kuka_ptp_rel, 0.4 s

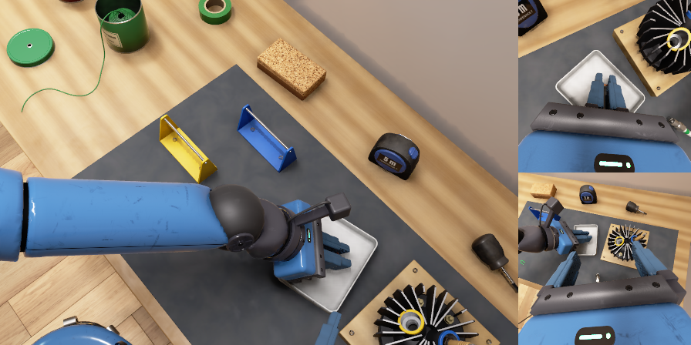R joints 25 -18 122 29 -69 135, 454 -281 1021, 69 17 -70, 29 -96 5, 94. L joints -37 29 35 16 -23 158, 560 -178 851, 45 -48 -75, -73 -69 0, 11. Torso joints 830. Camera 325 -226 1557, 33 28 -90, 67 -74 1

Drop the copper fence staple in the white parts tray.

L: PTP_REL {A1 0.01, A2 -0.24, A3 0.73, A4 -0.29, A5 -0.49, A6 0.32}
L: GRIP(29.8)
